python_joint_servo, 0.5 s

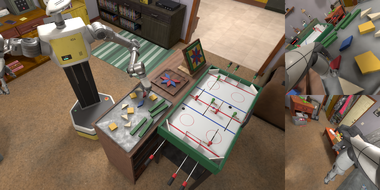R joints 90 115 -55 134 -85 89 -113, 376 -368 437, -1 0 -100, 91 -42 0, 104, tips 9 -10 133, 25 112 135, 7 113 135, -11 113 131. L joints -9 52 -13 125 22 -66 43, 485 433 26, 2 1 -100, -99 -12 -2, 18, tips 14 -25 134, 16 -73 135, 7 -47 73, -11 -44 64. Torso joints 746. Base. Camera 1293 -21 1129, -56 30 -77, 46 89 0
right.servo_j([1.574, 2.005, -0.952, 2.339, -1.488, 1.561, -1.965])
right.gripper.move(0.104)
right.move_thumb(0.009, -0.010, 0.133)
right.move_index(0.025, 0.112, 0.135)
right.move_middle(0.007, 0.113, 0.135)
right.move_ring(-0.011, 0.113, 0.131)
left.servo_j([-0.155, 0.916, -0.222, 2.183, 0.390, -1.149, 0.753])
left.gripper.move(0.018)
left.move_thumb(0.014, -0.025, 0.134)
left.move_index(0.016, -0.073, 0.135)
left.move_middle(0.007, -0.047, 0.073)
left.move_ring(-0.011, -0.044, 0.064)
torso.move(0.746)
base.move(0.000, 0.000, 0.000)

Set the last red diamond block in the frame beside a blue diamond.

left.servo_j([-0.137, 1.058, -0.064, 2.208, 0.651, -1.327, 0.820])
left.gripper.move(0.003)
left.move_thumb(0.014, -0.033, 0.133)
left.move_index(0.017, -0.066, 0.134)
left.move_middle(0.007, -0.048, 0.069)
left.move_ring(-0.011, -0.046, 0.062)
